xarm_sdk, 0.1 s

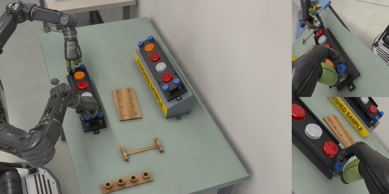R 412 -164 73, -1 0 -100, 97 25 -1, 16, tips 17 31 124, 24 62 125, 5 62 126, -10 43 56, -22 42 51. L 416 168 72, 1 0 -100, 14 99 0, 16, tips 15 -32 124, 24 -64 125, 5 -63 125, -10 -43 56, -22 -42 51. Base. Camera 211 -1257 1261, 28 66 -70, 94 -35 5
right.set_servo_cartesian([411.7, -163.8, 73.2, -179.4, 0.1, 104.5])
right.set_gripper_position(141)
right.move_thumb(16.7, 30.9, 123.9)
right.move_index(23.7, 61.7, 125.1)
right.move_middle(4.8, 62.0, 125.6)
right.move_ring(-10.1, 43.0, 56.0)
right.move_little(-21.9, 41.8, 51.1)
left.set_servo_cartesian([415.9, 167.6, 71.8, 179.8, 0.5, 171.7])
left.set_gripper_position(140)
left.move_thumb(15.2, -32.3, 123.6)
left.move_index(23.7, -63.6, 125.2)
left.move_middle(5.1, -62.5, 125.0)
left.move_ring(-10.0, -43.0, 55.6)
left.move_little(-21.8, -41.5, 50.8)
base.move(0.0, 0.0, 0.0)

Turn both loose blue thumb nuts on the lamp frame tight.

right.set_servo_cartesian([411.7, -164.6, 74.1, -179.7, 0.8, 79.5])
right.set_gripper_position(9)
right.move_thumb(18.5, 55.6, 114.1)
right.move_index(21.4, 48.0, 120.0)
right.move_middle(4.9, 47.4, 119.1)
right.move_ring(-10.2, 43.2, 55.8)
right.move_little(-21.6, 41.8, 51.2)
left.set_servo_cartesian([415.9, 167.9, 71.7, 179.9, 0.4, 149.2])
left.set_gripper_position(8)
left.move_thumb(16.2, -56.3, 114.6)
left.move_index(21.4, -49.4, 120.2)
left.move_middle(5.2, -49.6, 119.1)
left.move_ring(-10.2, -42.9, 55.5)
left.move_little(-21.4, -41.5, 50.9)
base.move(0.0, -0.1, 0.0)
